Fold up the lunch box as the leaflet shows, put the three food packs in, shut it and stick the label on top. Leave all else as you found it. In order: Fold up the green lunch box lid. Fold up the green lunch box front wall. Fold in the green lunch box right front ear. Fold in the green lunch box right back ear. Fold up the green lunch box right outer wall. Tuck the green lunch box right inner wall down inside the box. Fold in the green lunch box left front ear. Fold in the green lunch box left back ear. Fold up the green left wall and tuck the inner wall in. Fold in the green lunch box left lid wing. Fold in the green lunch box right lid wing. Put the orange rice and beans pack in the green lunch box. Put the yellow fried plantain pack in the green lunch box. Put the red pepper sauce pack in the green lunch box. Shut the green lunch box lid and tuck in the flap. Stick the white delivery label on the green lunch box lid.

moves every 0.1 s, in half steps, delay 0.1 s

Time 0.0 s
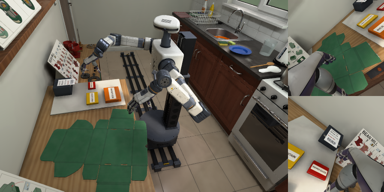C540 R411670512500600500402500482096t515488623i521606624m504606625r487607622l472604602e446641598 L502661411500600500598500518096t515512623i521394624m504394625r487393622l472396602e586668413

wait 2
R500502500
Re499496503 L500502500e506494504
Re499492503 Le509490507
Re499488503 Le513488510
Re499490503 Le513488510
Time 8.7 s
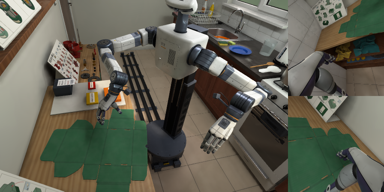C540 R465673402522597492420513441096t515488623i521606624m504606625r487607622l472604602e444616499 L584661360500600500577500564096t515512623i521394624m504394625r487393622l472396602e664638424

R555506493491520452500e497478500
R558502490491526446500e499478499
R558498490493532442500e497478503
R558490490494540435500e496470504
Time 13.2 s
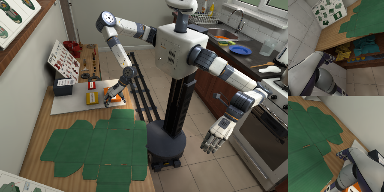C540 R464681440500600500409500458096t515488623i521606624m504606625r487607622l472604602e448578500 L584661360500600500577500564096t515512623i521394624m504394625r487393622l472396602e664638424

L501506487499498504500e492520503
L500508483500496506500e489522500
L497510477499496507500e486526497
L497514472500494508500e483532497
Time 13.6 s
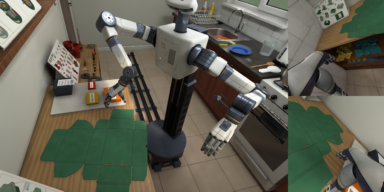C540 R464681440500600500409500458096t515488623i521606624m504606625r487607622l472604602e448578500 L584663357497600500576502565096t515512623i521394624m504394625r487393622l472396602e663641424

L496518467499494510500e479538496
L493522465500494511500e475542494
L490526462499494513500e469548494
L483528460500494514500e463550492
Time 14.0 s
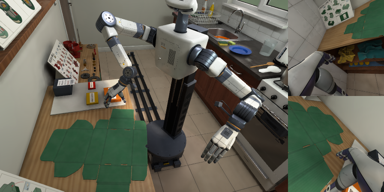C540 R464681440500600500409500458096t515488623i521606624m504606625r487607622l472604602e448578500 L583667350488599499572509569096t515512623i521394624m504394625r487393622l472396602e657650423

L476534459500496514500e455552489
L467536456500496514500e448554485
L457538455500498514500e441554480
L448540456500500514500e435552478
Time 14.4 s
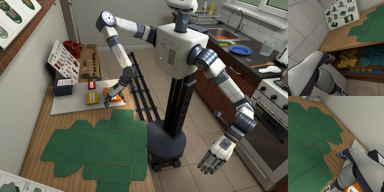C540 R464681440500600500409500458096t515488623i521606624m504606625r487607622l472604602e448578500 L577673342479598500569515571096t515512623i521394624m504394625r487393622l472396602e650658421

L435538458500502514500e428550473
L422536459500502514500e422546471
L408532462499506513500e414542468
L397528465499508513500e408534465
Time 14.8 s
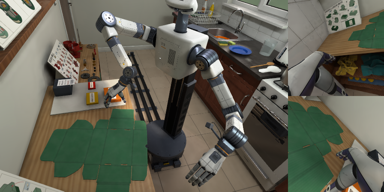C540 R464681440500600500409500458096t515488623i521606624m504606625r487607622l472604602e448578500 L563681333470595501569521570096t515512623i521394624m504394625r487393622l472396602e635669415

L384522466497510511500e401528461
L373518472499512510500e398518458
L366516479500514506500e397510459
L357514488500516503500e394500459
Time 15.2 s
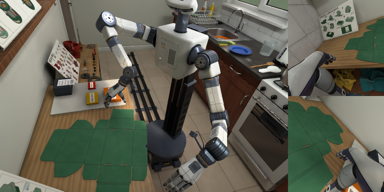C540 R464681439500600500409500458096t515488623i521606624m504606625r487607622l472604602e448578500 L538685327463593503573527564096t515512623i521394624m504394625r487393622l472396602e616674407

L354506493499516501500e394492459
L354496499499518499500e397482459
L360486505496518496500
R500500500 L364476509493518496500
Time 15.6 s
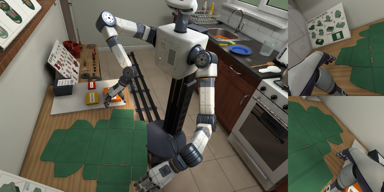C540 R464681439500600500409500458096t515488623i521606624m504606625r487607622l472604602e448578500 L508686326464593508580526554096t515512623i521394624m504394625r487393622l472396602e594672398

L371470510489518494500
L383464510487516493500
L390458512486516492500e422448473
L402454510486514492500e431446476
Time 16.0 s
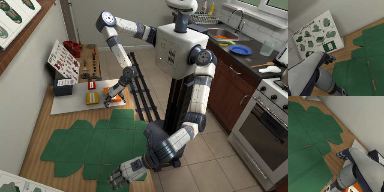C540 R464681439500600500409500458096t515488623i521606624m504606625r487607622l472604602e448579500 L483680328470595505587526541096t515512623i521394624m504394625r487393622l472396602e575665392

L415454509486514492500e438446480
L425454507486512492500e442448485
L438454506483510492500e450452487
L449460503486506492500e459456490
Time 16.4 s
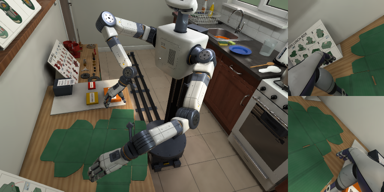C540 R464681439500600500409500458096t515488623i521606624m504606625r487607622l472604602e448578500 L465669329477597496593523529096t515512623i521394624m504394625r487393622l472396602e558651387

L472490503494500486500e470466493
L494524500504490482500e483478494
L508540497508486480500e492488497
L510532496507488484500e494490497
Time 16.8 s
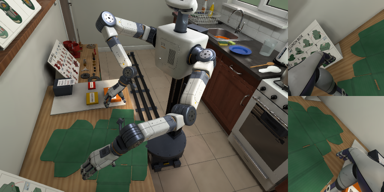C540 R464681440500600500409500458096t515488623i521606624m504606625r487607622l472604602e448579500 L462671330487599495594514532096t515512623i521394624m504394625r487393622l472396602e554646386

L507518496504492490500
L504508499
hold
hold
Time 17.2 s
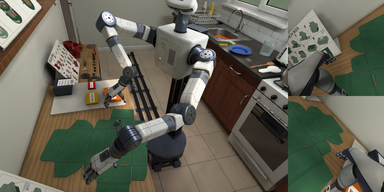C540 R464681439500600500409500458096t515488623i521606624m504606625r487607622l472604602e448579500 L463674329493600498593507537096t515512623i521394624m504394625r487393622l472396602e553644385

hold
Rt517498499i500499500m500494500r500495500
hold
Rt516499499i500499500r500495500
Rt514499498i500495501m500498500
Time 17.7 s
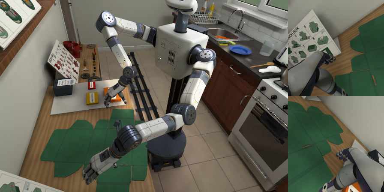C540 R464681439500600500409500458096t530486622i521604624m504601625r488602622l472604602e448579500 L463674329493600498593507537096t515512623i521394624m504394625r487393622l472396602e553645385

Rt514500498
Rt514500497r500499500
Rt516500496
Rt515500495
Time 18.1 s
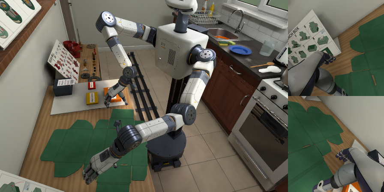C540 R464681439500600500409500458096t546486620i521600625m504600625r488601622l472604602e448579500 L463674329493600498593507537096t515512623i521394624m504394625r487393622l472396602e553645385

Rt513501496
Rt513502495
Rt512502495
Rt513502494
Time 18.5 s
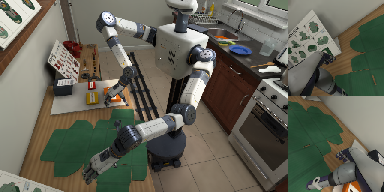C540 R464681439500600500409500458096t566488613i521600625m504600625r488600622l472604602e448579500 L463674329493600498593507537096t515512623i521394624m504394625r487393622l472396602e553645385

Rt511502494
Rt512502493 Lt517502499i500501500m500506500r500505500
Rt512502492
Rt510502493 Lt516501499i500501500r500505500
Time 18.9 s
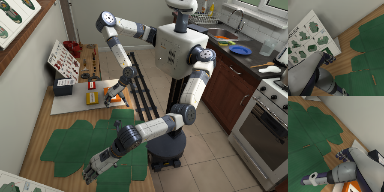C540 R464681439500600500409500458095t581490605i521600625m504600625r488600622l472604602e448579500 L463674329493600498593507537096t527513623i521396624m504398625r488397622l472396602e553645385

Rt511503492 Lt514501498i500505501m500502500
Rt510503492 Lt514500498
Rt509503492 Lt515500497r500501500
Rt511504490 Lt516500496
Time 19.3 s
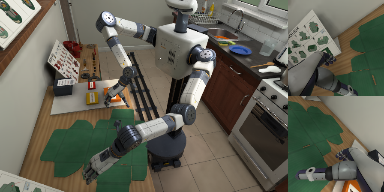C540 R464681439500600500409500458092t592493596i521600625m504600625r488600622l472604602e448579500 L463674329493600498593507537096t542514621i521400625m504400625r488399622l472396602e553645385

Rt510505490 Lt516500495
Rt508504491 Lt516499494
Rt509505489 Lt515498494
Rt509505488 Lt514498494
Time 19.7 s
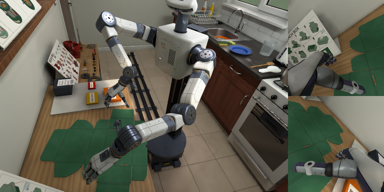C540 R464681439500600500409500458086t603499584i521600625m504600625r488600622l472604602e448579500 L463674329493600498593507537096t562513614i521400625m504400625r488399622l472396602e553645385

Rt507504490 Lt512498494
Rt507506488 Lt513498492
R500506500t507506487 L500508500t514497491
R499530499t506506487e484538501 L499546501t512497492
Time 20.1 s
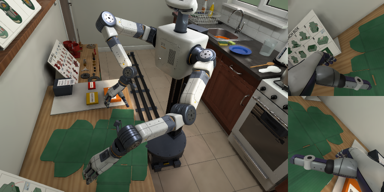C540 R464681439500600500409500458080t613505570i521600625m504600625r488600622l472605602e448579500 L463674329493600498593507537096t578511606i521400625m504400625r488399622l472396602e553645385

R496558499t505506488e473582501 L497588500500498500500t510497493
R493574499501498501500t505506488e468604510 L496612499t510496491
R493574499t504505490e475604511 L496606499t511496490
R497564500499500501500t503505489e483590511 L500586500t510496490
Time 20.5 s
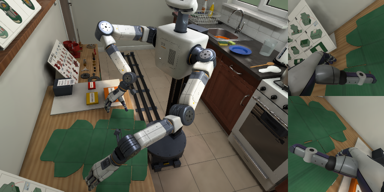C540 R463692439500600501410500457073t620512554i521600625m504600625r488600622l471604602e444592501 L463691329493600498592507537091t592506595i521400625m504400625r488400622l472396602e553648388

R504548501t503506489e489572511 L506554500t507498493
R517528503e496548504 L518528501499500499500t507497493
R528518503501498499500e503524492 L534516500t507496492
R530516501501494496500m501493503 L552512498503500494500t508495489m500506501
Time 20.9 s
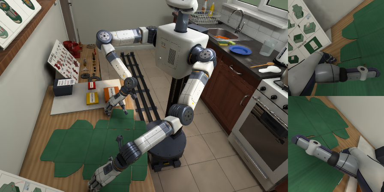C540 R464699439498600499409497458069t623519542i521600625m503606624r488600622l471604602e442606502 L465700329493600496592508537089t603502585i521400625m504396624r488400622l472396602e553651390

R528514503503488494500m502489503 L566510498504502490500t509494488m500510502
R530512504503486494500i500498501m503488503 L579508500506502489500t507495489m499513502
R528512506504484493500i500496501 L579508503507504487500t506496491m499514501
R527512507504486493500 L578508501506502486500t504496492m499514501
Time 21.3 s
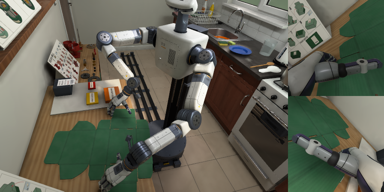C540 R469699440496600498412496452071t623519541i521601625m503609624r488600622l471604602e442607501 L477699330496600497593505536082t612496571i521400625m504397625r488400622l472396602e564657389

R525512506504486493500i501495501 L578510501506502486500m499514501
R527514507504486493500 L578510501506502486500
R527514507504484493500 L576510503508504486500m500509502
R525514506504486493500i501498500 L568510503507504487500m500505502
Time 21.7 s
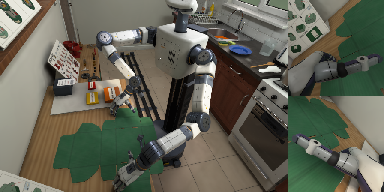C540 R472699441496600498417496445069t623519541i521599626m503608624r488600622l471604602e442607501 L492698330502600499594499534076t616493565i521400625m503404625r488400622l471397603e576660387

R521512504506490491500e500498497 L557512503m501500502
R518512504506492491500i500499500e500498497 L548514503504502493500m501498501
R517514503504492493500i499500500e501498499 L541514501504502493500m501497500
R514514503i499501500 L527514501
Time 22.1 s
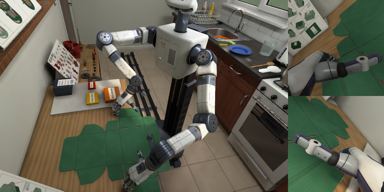C540 R476699441496600498421496439070t623519541i521599625m503608624r488600622l471604602e443606500 L503698331504600500595496532080t616493565i521399625m505396626r488400622l471397603e587661387

Ri499501500 Lm500505500
Li499503501m499510500
L504514499i499505501m498512500
Ri501500500 Li499507502m498510501
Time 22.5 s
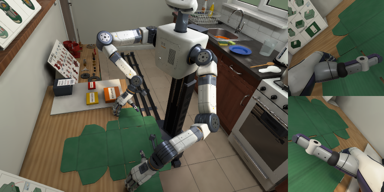C540 R476699441496600498421496439070t623519541i520600625m503608624r488600622l471604602e443606500 L504698331504600501595496531079t616493565i521400625m504399624r488400622l471397603e588661387

R506504503i501500501 L503506500i500507501m499508501
R499474501506498491500i502499501 L500476500i500504501
R490444499503498489500i501498501 L499448510501502499500i501501500
R476436499491500480500i500501499m501496501e476450564 L500448542499506513500i501496499
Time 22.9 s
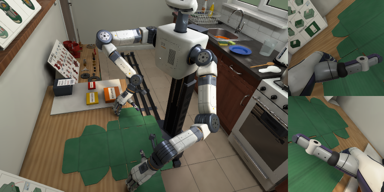C540 R475694441500600499421499438064t623519541i522599627m505598626r488600622l471604602e441602503 L504694331505600502595494531072t616493565i521405626m503406625r488400622l471397603e588660386

R472454503483502472500i499507498 L507474581496512524500i501495499
R469472506479504468500i499507498 L514502602496514530500i500496499
R470482504480504466500i500507498 L516512606496516533500
R472488503480504466500 L517520605496516533500
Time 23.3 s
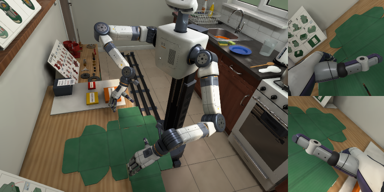C540 R471687441518598488421507439066t623519541i521603625m506596627r488600622l471604602e437599516 L505691347489599499597511524074t616493565i521401625m503407625r488400622l471397603e598665391

R473490501479504468500 L516522603496516533500
R472490503479504468500 L516522603494516534500
R470490504479504468500e496512572 L517520605494514534500
R472490503479504468500e499510564 L517520605496514533500
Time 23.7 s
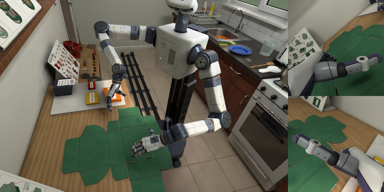C540 R466685441539588474422516439067t623519541i521606624m506596627r488600622l471604602e434602534 L507694368466594497593534512074t616493565i521400625m503407625r488400622l471397603e615673405

R472490503479506468500e502512555 L514524599497516531500
R473490501479506468500 L510530578496512527500
R473494504479504468500 L507540555497508520500
R475492503479504468500 L503544528500504511500
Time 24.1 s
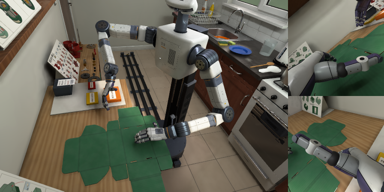C540 R462682441557572460425525439067t623519541i521606624m506596627r488600622l471604602e434604546 L509699386447585498585553503074t616493565i521400625m503407625r488400622l471397603e627677421

R473492501477504466500 L500542508501504507500
R472492500477504466500 L499530501499502513500
R472492500479504468500 L497518500497500520500
R475492500479504468500 L497514500497500523500t499500502
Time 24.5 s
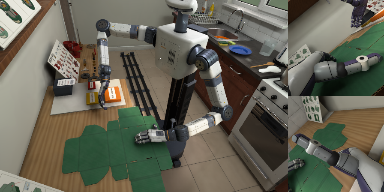C540 R457680441570550449430532436067t623519541i521606624m506596627r488600622l471604602e434604550 L509705388440580498580560501074t616492563i521400625m503406625r488400622l471397603e628679426

R475492500479504468500e499498487 L497514500497500523500t498499505
R475492500480506466500e499520499 L497514500497500523500t497497506
R476496501483508466500e499534507 L494512500497500523500t498497504
R479498496487512468500e500540514 L493512499494500523500t499496503e473516530
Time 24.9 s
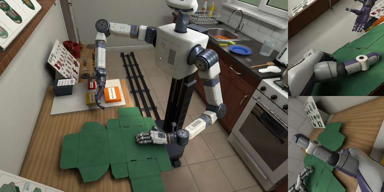C540 R451676441577522440436539434067t623519541i521606624m506596627r488600622l471604602e434604547 L508707388426567497567574500072t616489565i521400625m503404625r488400622l471397603e622685438

R482500490493518467500e501546518 L493512499494500523500t500495501e456522541
R484502484500522469500e504544521 L493512499494500523500e451524544
R486502483504526470500e506538520 L492510500494500523500e451520536
R489504483506528472500 L492510500493500521500e469510514
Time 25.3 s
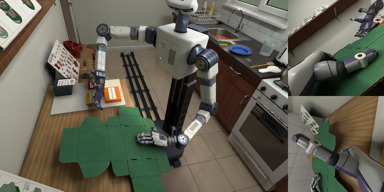C540 R448676439571506430438550440067t623519541i521606624m506596627r488600622l471604602e434611550 L507707388417555496555583497067t617484563i521400625m503404625r488400622l471397603e615688444

R491504480507528473500 L493510499494500520500e477506503
R491504480507526473500 L494510500497500511500e487504499
R491504480507526473500 Le494502500
R496504482506520477500e526586534
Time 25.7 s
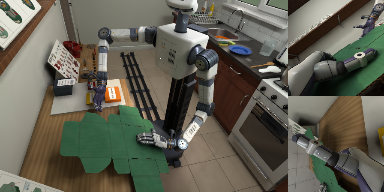C540 R446676434557497418439565455067t623519541i521606624m506596627r488600622l471604602e436619554 L507708388411545495545589495066t617483563i521400625m503403625r488400622l471397603e611689446

R494504489506514483500e537598539
R493500493503512486500e541596532
R491500494503514486500e545590525
R489502489504518482500e544584513
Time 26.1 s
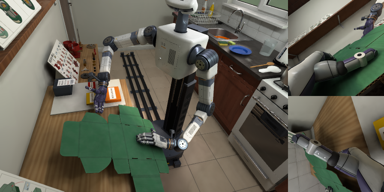C540 R446676432547493412443574463067t623519541i521606624m506596627r488600622l471604602e442637561 L507708388411545495545589495066t617483563i521400625m503403625r488400622l471397603e611689446

R486502480506522477500e540574497
R497502455501516482500e525560466
R510502428494506492500e513544436
R520504409492498497500e505536418
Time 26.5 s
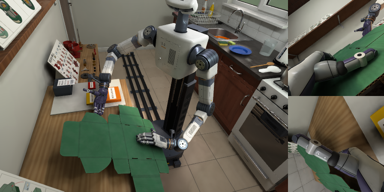C540 R444677425536490407449581471067t623519541i521606624m506596627r488600622l471604602e449652560 L507708388411545495545589495066t617483563i521400625m503403625r488400622l471397603e611689446

R521504405493494499500e508534412
R522504407493494499500e510526414
R521502414493496496500
R514502443
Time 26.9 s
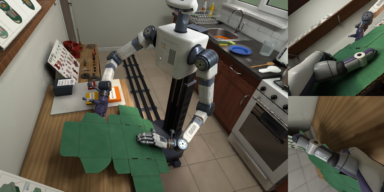C540 R449677407539484410451580464067t623519541i521606624m506596627r488600622l471604602e451658543 L507708388411545495545589495066t617482562i521400625m503403625r488400622l471397603e611689446

R504502476
R497502497500500500500
hold
hold
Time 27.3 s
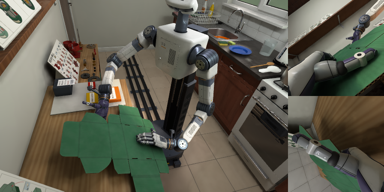C540 R450677402540482410452580463067t623519541i521606624m506596627r488600622l471604602e451659535 L507708388411545495545589495066t617482562i521400625m503403625r488400622l471397603e611689446

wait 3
R497502500
hold
R497502500
hold
hold
R497500497 L497502500500498489500
L497500500501498479500
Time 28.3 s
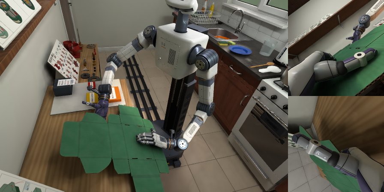C540 R450677402540482410452580463067t623519541i521606624m506596627r488600622l471604602e451659536 L507708388411545495545589495066t617482562i521400625m503403625r488400622l471397603e611689446

R497498497499498501500 L500500500501500473500
L500500500503500472500
R496496499i500503499 L500500500503500472500
R497498497i500504498 L500500500503500472500t497516504l497500500
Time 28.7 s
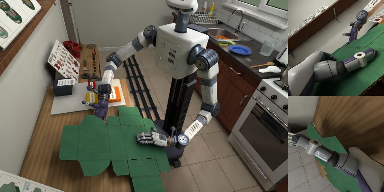C540 R450676401541482410452579462067t623519541i521606624m506596627r488600622l471604602e450658535 L507707388419558495558581497066t617483563i521400625m503403625r488400622l471397603e618686441

R497496497 L499502501503500472500t496517504e545466435
R497498497i500502499 L499504501504500470500t497514503
R496496496499498501500m500499500 L499506501504500470500t500505498
Ri500504498 L497506500504500470500t502495498
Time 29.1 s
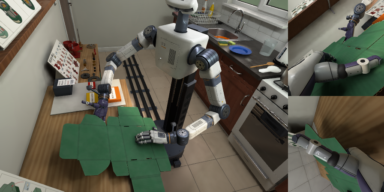C540 R450676401541482411452579462068t623519541i521606624m506598627r488600622l471604602e450657535 L509706388432573496573568499082t614497567i521400625m503401624r488400622l468399604e629678426

R494496497 L499508501504500470500t501490501i500501501
L501508501504500467500t501494500i500502501
R497496497 L501510501504500467500t501500499i500504501
R496496496 L500514500506500469500t501503498i500505501
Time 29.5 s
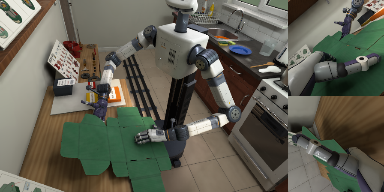C540 R449675401542481411452579461068t623519541i521606624m505599627r488600622l471604602e449656535 L509705388445584497584555500076t615490566i521399625m503399624r488400622l468399604e633669412

L500518500504500476500
R499498499497498503500 Li500505501
R508486500492492511500m501496500 Lt500500501
R517474503486486523500m501494501 Li500504501
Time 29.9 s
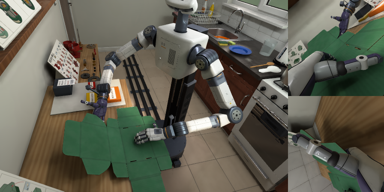C540 R449674401542481411452578461069t623519541i521606624m505600626r488600622l471604602e449656535 L510704388453588498588547501079t616493564i521399625m503399624r488400622l468399604e631669411

R518466504486484528500m501492501
R517470506486486528500e492486509 Li500504500
R521472504487484527500e520534511
R530476504487478527500e535558510 L503518500
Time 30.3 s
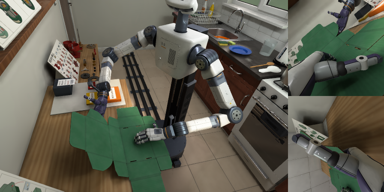C540 R453668402554482418444565449067t623519541i521606624m505597627r488600622l471604602e445649535 L510705388453588498588547501079t616493565i521399625m503399624r488400622l468399604e631669411

R531472503486476528500e535552501 Li500505502
R533474501486474528500e530540493 Li500506503
R534476500487474527500
R537478500487474527500 Li500507502
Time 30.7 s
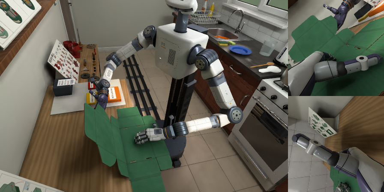C540 R459663404569486429442549435066t623519541i521606624m506595627r488600622l471604602e451658536 L510705388453588498588547501079t616493565i521399625m503399624r488400622l468398604e631669411

R537482500490474527500 Li501501500
R538486496493474527500 Li501494498
R540490494494474528500
R544492493496474530500 Li501494497
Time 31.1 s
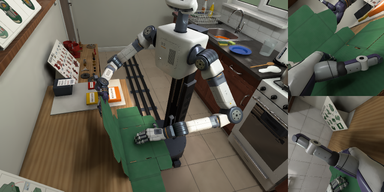C540 R467659405582496443447533422066t623519541i521606624m506594627r488600622l471604602e453661533 L510705388453588498588547501079t616493565i521398625m503399624r488400622l468398604e631669411

R544494493496474530500 Li500497499
R544494493497476531500 Li499503501
R545500494497478531500 Li499507502
R549504496499480533500 Li499505501
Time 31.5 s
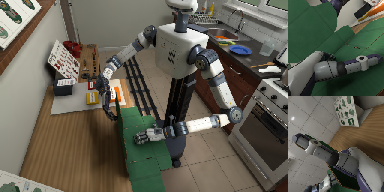C540 R477658404590514459456520412065t623519541i521606624m506593627r488600622l471604602e452658528 L510705388453588498588547501083t616493565i522393624m503398624r488400622l468398604e631669411

R552508496500480534500 Li500503501
R552508496500482534500 Li500506501
R552512496500482534500e486470477 Li500508502
R552516496500484534500e487470476 Li500506501
